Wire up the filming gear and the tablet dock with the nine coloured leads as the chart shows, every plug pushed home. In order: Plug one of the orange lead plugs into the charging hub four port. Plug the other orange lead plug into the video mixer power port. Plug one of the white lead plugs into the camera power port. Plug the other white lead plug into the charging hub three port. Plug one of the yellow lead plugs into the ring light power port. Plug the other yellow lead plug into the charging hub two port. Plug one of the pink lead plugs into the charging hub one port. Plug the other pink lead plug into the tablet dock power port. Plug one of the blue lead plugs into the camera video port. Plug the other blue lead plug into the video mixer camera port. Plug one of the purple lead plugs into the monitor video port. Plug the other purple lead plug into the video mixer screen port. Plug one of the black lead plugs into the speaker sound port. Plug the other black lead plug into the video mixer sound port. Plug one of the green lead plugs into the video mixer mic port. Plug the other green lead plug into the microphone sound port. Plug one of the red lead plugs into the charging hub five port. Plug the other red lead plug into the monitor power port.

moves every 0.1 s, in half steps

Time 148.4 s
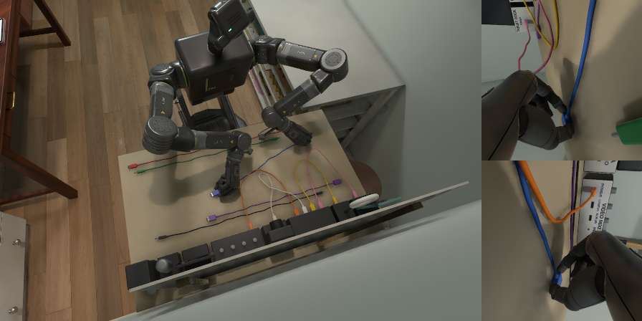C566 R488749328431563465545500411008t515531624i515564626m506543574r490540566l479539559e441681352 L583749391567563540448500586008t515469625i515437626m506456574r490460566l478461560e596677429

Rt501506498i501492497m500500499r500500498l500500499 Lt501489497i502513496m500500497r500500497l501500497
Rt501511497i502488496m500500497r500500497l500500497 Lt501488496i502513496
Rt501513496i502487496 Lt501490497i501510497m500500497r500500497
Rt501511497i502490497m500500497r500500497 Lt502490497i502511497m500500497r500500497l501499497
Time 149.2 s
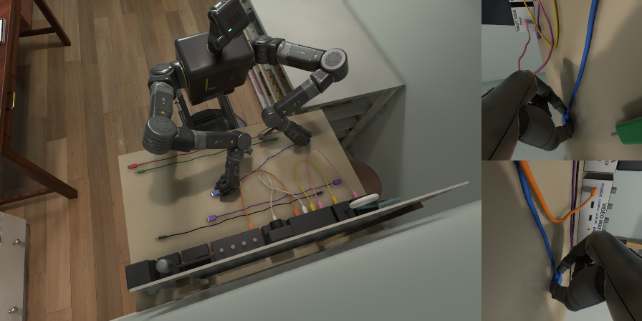C566 R487749328431563465545500411006t515532624i515562625m506544569r490540561l479541555e441681352 L583749391567563540448500586006t515468624i515439626m507456568r491460560l479460554e596677429

R500488502t501511497i502489497m500500497l500500498 L500488502t501490498i502510497m500500497r500499497l500500498
R500484500t501507498i501493498m500500497r500501497l500501498 L498484502t500494499i501506498m500500497l500499499
R498488500t501504499i501495499m500500497r500501498 L498488502i501505499r499499499
Rm500501499r499502499 Lm499500500r499499500
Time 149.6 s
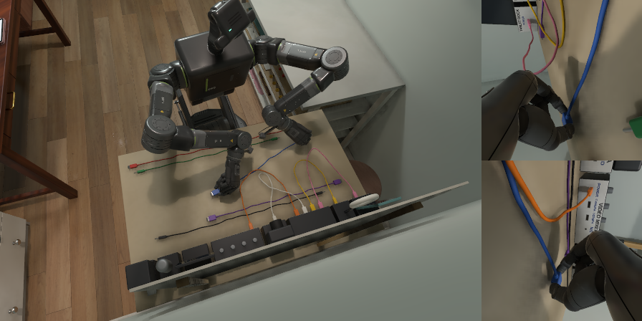C566 R488747328431563465545500411006t515532624i516562625m506544565r490541557l479541552e440680352 L583747391567563540448500586007t515469624i516438626m507456564r490459557l479460552e596676430

Rl500500501 L500498500m500500501
Rt500505499m500500501r500501501 Lr500499501l500500501
hold
R500496502
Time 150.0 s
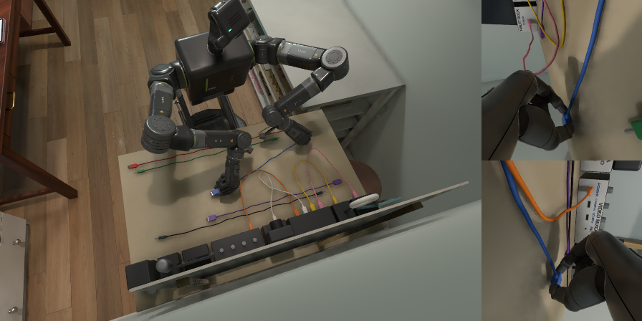C566 R487747328431563465545500411007t515531624i516563625m507544565r490542558l478541553e440680352 L583747391567563540448500586007t515469624i516438626m507456565r490458558l478459553e596676430

L498496502
hold
R500498502
hold
hold
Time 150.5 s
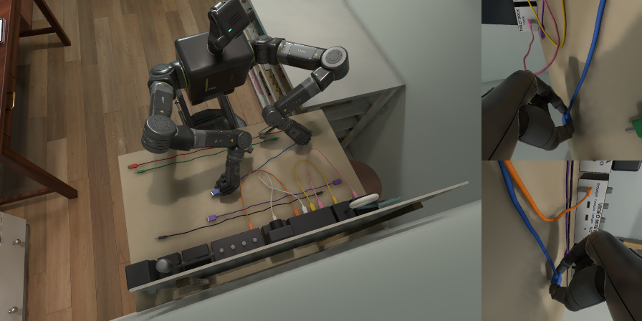C566 R488746328431563465545500411007t515531624i516563625m507544565r490542558l478541553e440680352 L583747391567563540448500586007t515469624i516438626m507456565r490458559l478459553e596676430

R500494502 L498494502
R498490502t502509497i501491497 L500486500t501491498i501511497
R498482504t502511497i501489497m500501499r499501499l500500499 L500470496500504500500t502489497i502512496m500500499r500500499l500499499
R496474508r499501498 L502452492500510500500t502488497i502514496r500499498
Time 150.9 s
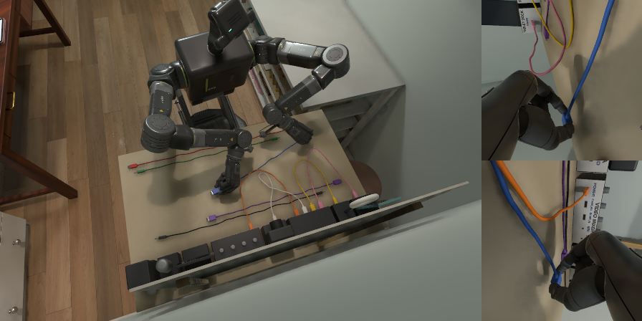C566 R488744329431563465545500411006t516532624i516562625m507545565r490542558l478541553e440679353 L584743390567563539450500587006t515469624i516439626m507456565r490458558l478459553e596675431

R493460518498498500500t501511497m500501498l500500498 L505436486498518500500t502487496i502513496m500499498l500499498e506460538
R491450526500496500500e491454516 L507428482498526500500r500499498e508458548
R487442535500494500500e491436526 L505432482500532500500e514466555
R486438541500494500500t501512497i502488496e489426534 L507436484500536500500e520476561
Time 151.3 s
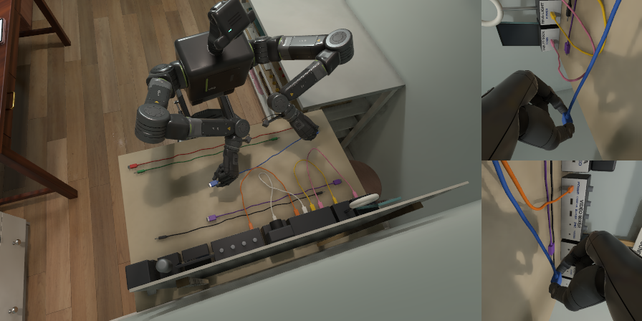C566 R486734334432563462548500413007t516532624i515562625m507545563r490543556l478541551e438670356 L585729386574563525468500595007t515468624i516439626m507455563r490457556l478458551e598667441

R484440545500492500500t501511497i502489497e485432533 L507448484500538500500t501485496i502515495e522486563
R484440547500490500500t501513496i502486495e479442533 L507452484500538500500t502482495i503518494
R482444547500488500500t500511497i501489497r500500499e476442537 L505458486500538500500t502480493i503520492
R482448545502488500500t501513496i502487496e474446539 L501462484498540500500t502477492i504522491
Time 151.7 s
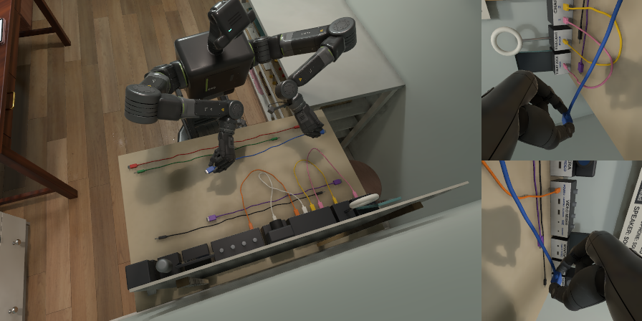C566 R483722344436563456555499417007t515532624i515562625m507545563r490543556l478541551e433656363 L587719381578563503496500600006t515468624i515439626m507455563r490457556l478458551e603665454

R484456537500486500500t501516495i503484495e469462529 L497472484498540500500t502475490i504525489
R487470525500482500500t501511497i502489497e463482517 L491486482500540500500t503474490i505526489
R492482510500478500500e460496506 L483496475500538500500
R494492500502476500500e456514494 L477504469498538500500
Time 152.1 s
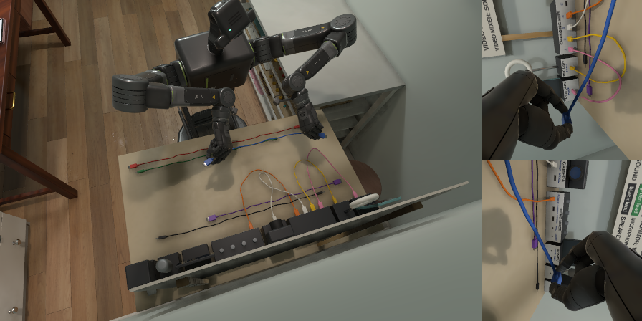C566 R481716348443563448567499426006t515532624i516562626m507545563r490543556l478541551e426651368 L584717376575563481525500597006t513468624i515439626m507455563r490457556l478458551e607668464

R494500492502474500500e452522490 L469512463498540500500t506478492i503522491m500500499
R495502486500474500500e450522492 L462516454498540502500t505476491i504524490
R495502482498474500500 L454518446500538502500t505474489i505525489
R495506480500474500500 L448518438500538500500t504474490
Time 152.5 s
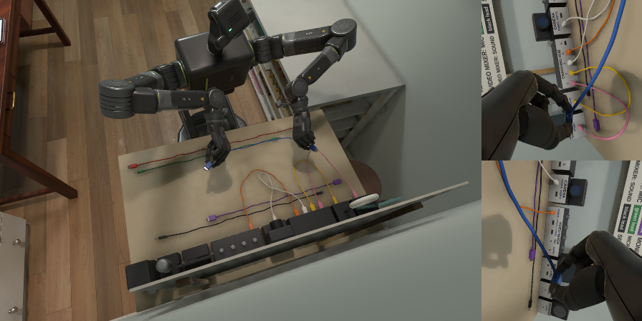C566 R481717344453563438580500440006t515532624i516562626m507545563r490543556l478541551e415655366 L576721364566563460551501586005t513467624i520439626m507455562r490457556l478458551e608671462

R495506476500474498500 L445516430498538500500i496526488
R495506472500472498500 L443514426498536502500t508475490i504526489e484502443
R495508470500472500500 L439510422498534502500e477496435
R493508468500474500500t501512497i502487496 L435508417498534502500
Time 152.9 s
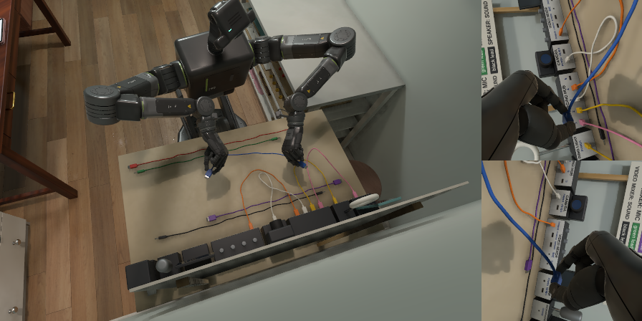C566 R481719338465563431589500455006t515532624i516562626m507545563r490543556l478541551e403662366 L565724350556563446569501572006t518468624i515439626m507455562r490457556l478458551e605672450

R495508466498474498500t501514496i502485495 L433506415498534502500t502474490
R496512462500472498500t501517494i502483493 L435508415500532502500
R498510456500472500500t502520493i503480492 L435508417498530500500t499475490
R496510454500474500500t503522491i504478491e450554506 L437510421498530500500e449492430
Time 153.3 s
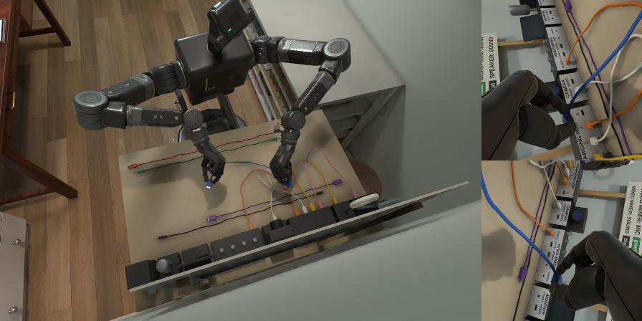C566 R481721328481563425597500475006t515533624i515562625m507545563r490543556l478541551e391671368 L549726329539563433585502552005t518467624i515439626m507455562r490457556l478458551e597671435

R496512454500474498500t503524490i505476490 L441518428500528502500e443492432
R496512452500472498500 L445520434498524502500e439492435
R498510452500472500500 L448526442498522502500e434492439
R498510452500472500500t503523491 L450532446500520500500e428494441
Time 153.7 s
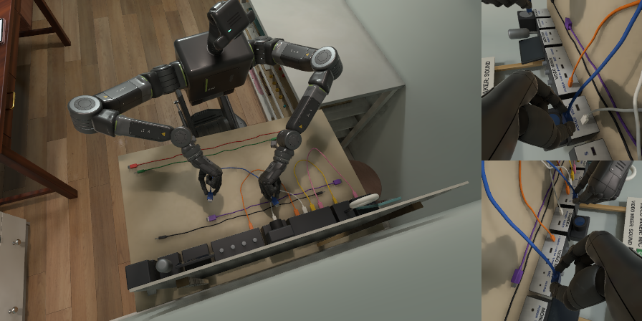C566 R480724319494563423600500492005t515533624i518562625m507545563r490543556l478541551e383679370 L538731316528563427593503538005t517467624i515439626m507455562r490457556l478458551e584669421

R498512454500474498500e484522503 L458532452498516500500e430500447
R496514452500474498500e490526500 L466536461498514502500t499478492i504523491e436506451
R498512450498474500500e498520496 L477534471500510502500t499481493i504520492e452512460
R498510450498476500500e504512492 L489530478t498488496i502513496
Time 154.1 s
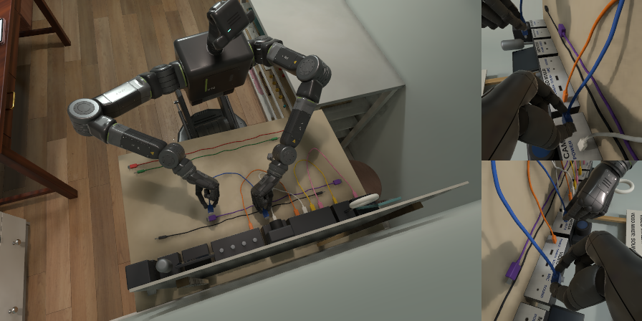C566 R480728306511563423599499513005t515533624i518562625m507545563r490543556l478541551e381683370 L530739306520563425596503528006t516468624i516439626m507455562r490457556l478458551e571669411

R500512456500480500500e510510488 L499526486500502500500t499489497
R500508460498482500500t504520493i501479492e510510488 L502516490
R501504472498488498500t504513496i499486495m500500499l500501500 L502506494
R501500484498492498500t504510497i499489496 L502500498
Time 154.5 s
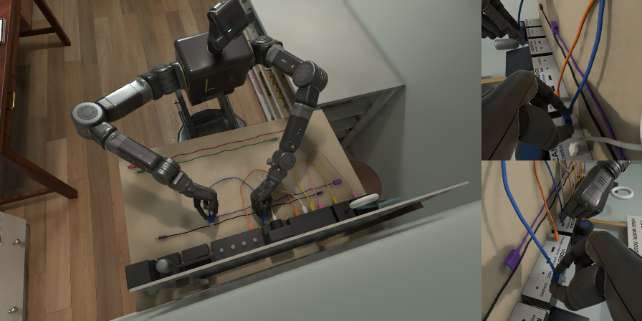C566 R480730298520563425597498524006t516533624i516562625m507545563r490543556l478542551e382686368 L530743303519563425596503527007t514469624i515439626m507455562r490457556l478458551e568673408

Lt502487496i502512496
Rt501511497i501490497
hold
hold
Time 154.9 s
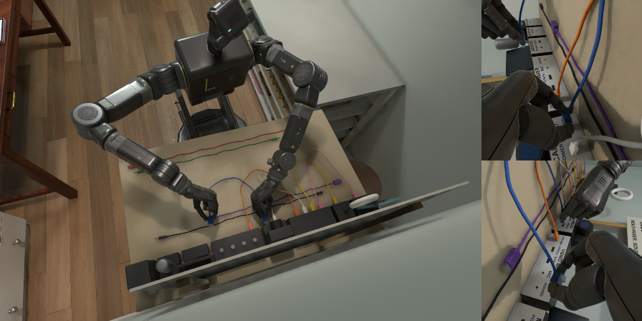C566 R480730298521562425597498525006t518533624i515563625m507545562r490543556l478542551e382686368 L530743303519563425596503527006t515468624i515439626m507455562r490457556l478458551e568673408

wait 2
R502498504 L502498504
Rt499510497i502489497
hold
R502498504
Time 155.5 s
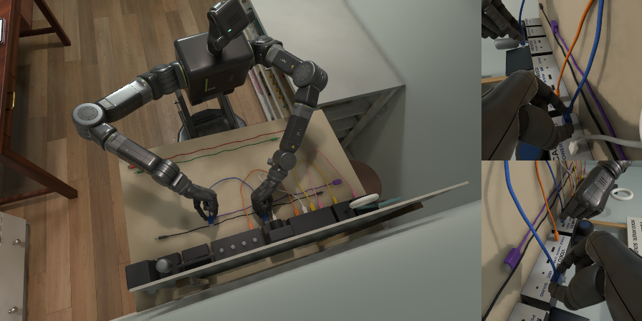C566 R480730298521562425597498525006t517533624i516563625m507545562r490543556l478542551e383686368 L530743303519563425596503527006t515468624i515439626m507455562r490457556l478458551e568673408

hold
L502498504
L502498502
L502498500
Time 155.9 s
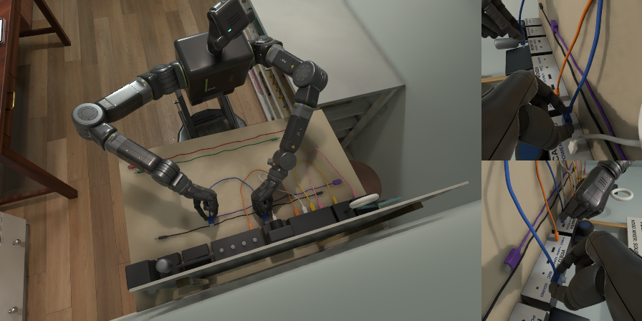C566 R480730298521562425597498525006t516533624i516563625m507545562r490543556l478542551e383686368 L531743303519563425596503527006t515468624i515439626m507455562r490457556l478458551e568673408

L502498498500500498500e490504496
L502498496
L502498496
L504496496
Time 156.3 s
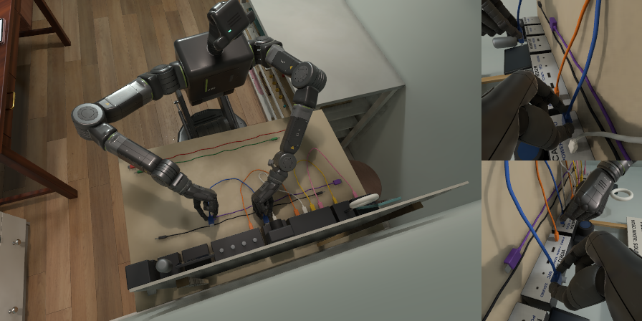C566 R480730298521562425597498525006t516533624i516563625m507545562r490543556l478542551e383686368 L531743302520563425596502527006t515468624i515439626m507455562r490457556l478458551e567673408

L504496496
L504498496e490504494
R502498502e504496498 L506498496500502500500e496508496
Lt501485495i502515495
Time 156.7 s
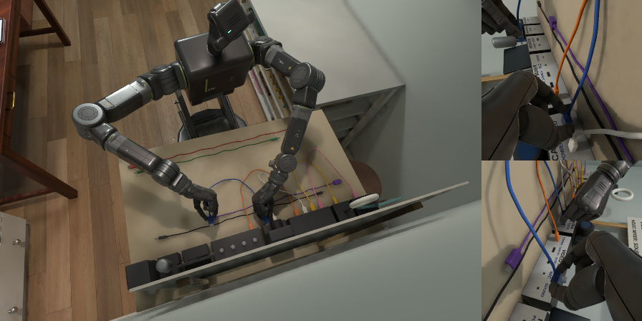C566 R480730298521562425597498525006t516533624i516563625m507545562r490543556l478542551e383686367 L532743301519563425597502526006t516468624i515439626m507455562r490457556l478458551e566673407

Lt501482494i503518494
Lt501480493i503520493
L504498498t502478492i504523491
Lt502476491i505525490
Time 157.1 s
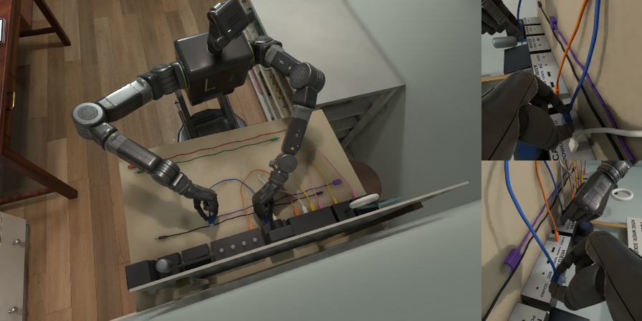C566 R480730298521562425597498525006t516533624i516563625m507545562r490543556l478542551e383686367 L532743301519563425597502526006t515468624i515439626m507455562r490457556l478458551e566673407

Lt502475490i505526489
L506498498t503472488i506529487
L506498494500498500500t503471488
L508498492502498500500
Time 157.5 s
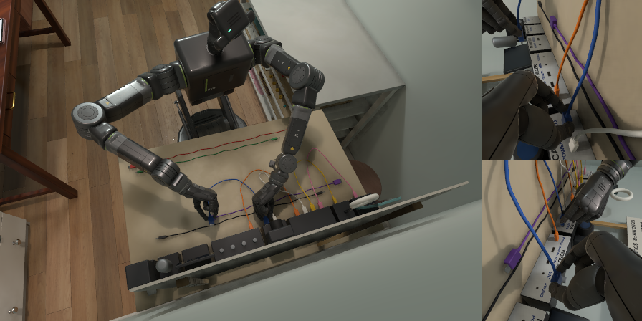C566 R480730298521562425597498525006t516533624i516563625m507545562r490543556l478542551e383686367 L532743300519564425596502526005t516467624i515439626m507455562r490457556l478458551e565673407

L508496490502496500500t502472488i506530486
Rt499510497
L510498492500496500500
L512500492498498500500
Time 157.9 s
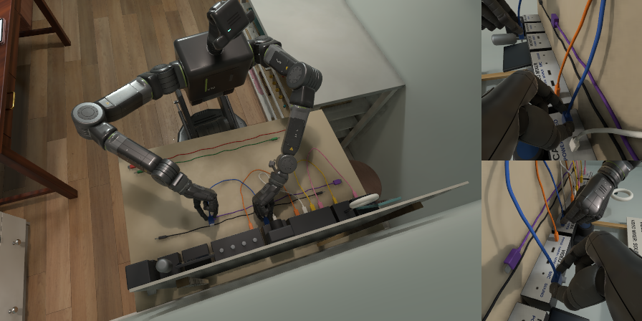C566 R480730298521562425597498525006t515533624i516563625m507545562r490543556l478542551e383686367 L532743300519565426596502527005t516467624i515439626m507455562r490457556l478458551e563672406

L514500493496500498500
L514500493496504498500
L516498491498506500500
L516496491502502500500
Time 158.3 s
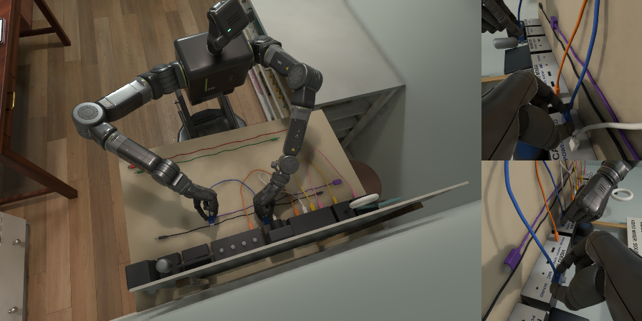C566 R480730298521562425597498525006t515533624i516563625m507545562r490543556l478542551e383686367 L532743300516564425597503523005t517467624i515438626m507455562r490457556l478458551e563673406

L512496490506496500500
L510496490504492500500
L508498490500488498500
L508498490496490498500t500472488
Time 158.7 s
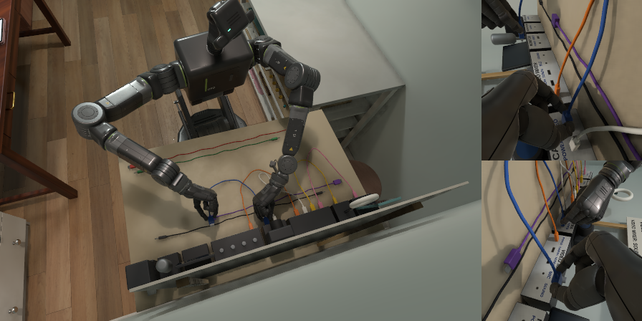C566 R480730298521562425597498525006t515533624i516563625m507545562r490543556l478542551e383686367 L532742300520566428596502528005t517467624i515439626m507455562r490457556l478458551e561672405

L512500492494496498500
L514502495496500500500
hold
L510496496498500498500
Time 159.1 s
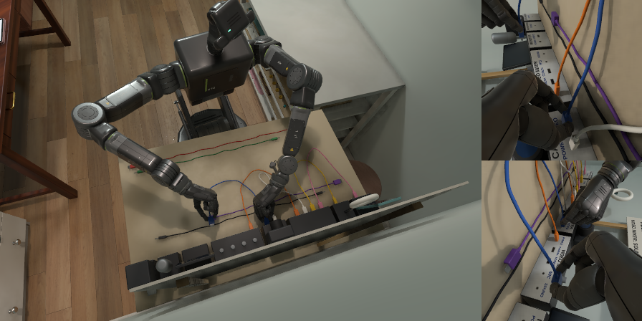C566 R480730298521562425597498525006t515533624i516563625m507545562r490543556l478542551e383686367 L532743299519565426596503527005t515467624i515438626m507455562r490457556l478458551e563673406

hold
hold
L508498496t501485495i503516494
L508498498t499500500i500501500
L506498500t500501500i500499500
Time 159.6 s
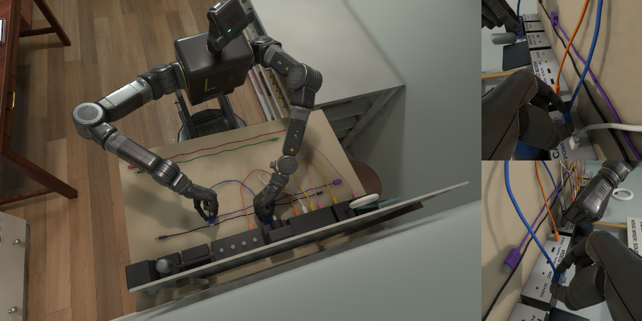C566 R480730298521562425597498525006t515533624i516563625m507545562r490543556l478542551e383686367 L532743299519565426596502527007t515467624i516436626m507455562r490457556l478458551e563673406

Rt502510497 L502500502500500500500t499502500i499499500e508510500
L500500506t500502500i500499500
L500498512t500503500i500499500
R510500504 L497498516t500504500i500498499
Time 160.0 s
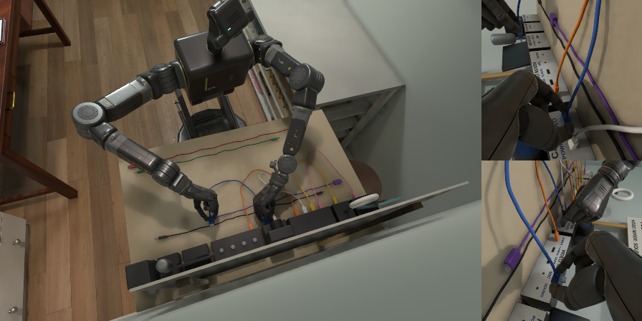C566 R481730298521562425597498525006t515533624i516563625m507545562r490543556l478542551e383685367 L532743300519565426596502527009t515469624i515434626m507455562r490457556l478458551e565674406

R522500503 L497492516
R544502506e533496477 L497484516m500500501
R564504509500498502500e545500468 L499478516m500501505r500500503l500500503
R580506511e560498462 L505468522i500501500m500502507r500502506l501502505
